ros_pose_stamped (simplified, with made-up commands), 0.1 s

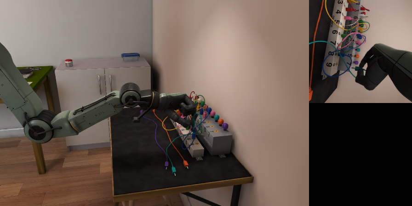R 790 -151 132, 63 -59 -50, 74 65 16, 0, tips 22 42 129, 24 68 132, 8 54 76, -14 51 68. Base. Camera 443 -872 529, 24 90 -38, 97 -25 0
pose: {position: {x: 0.7896, y: -0.1506, z: 0.1320}, orientation: {x: 0.393, y: 0.773, z: -0.142, w: 0.478}}
gripper: {position: 0.0000}
thumb: {thumb_x: 0.0218, thumb_y: 0.0425, thumb_z: 0.1287}
index: {index_x: 0.0245, index_y: 0.0677, index_z: 0.1315}
middle: {middle_x: 0.0078, middle_y: 0.0536, middle_z: 0.0757}
ring: {ring_x: -0.0137, ring_y: 0.0513, ring_z: 0.0676}
base: {forward: 0.0000, left: 0.0000, turn_left: 0.000}

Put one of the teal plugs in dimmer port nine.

pose: {position: {x: 0.8087, y: -0.1505, z: 0.1228}, orientation: {x: 0.393, y: 0.773, z: -0.142, w: 0.478}}
thumb: {thumb_x: 0.0253, thumb_y: 0.0638, thumb_z: 0.1165}
index: {index_x: 0.0293, index_y: 0.0463, index_z: 0.1171}
middle: {middle_x: 0.0078, middle_y: 0.0538, middle_z: 0.0764}
ring: {ring_x: -0.0137, ring_y: 0.0509, ring_z: 0.0678}
